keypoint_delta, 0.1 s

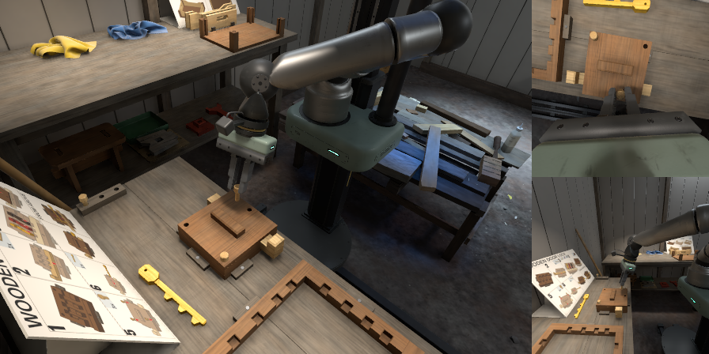R -29 505 549, -16 94 -29, -88 0 48, 16. Base. Camera 622, 4 66 75, 100 -6 0

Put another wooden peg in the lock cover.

R521507496491501508518501493 B500500500
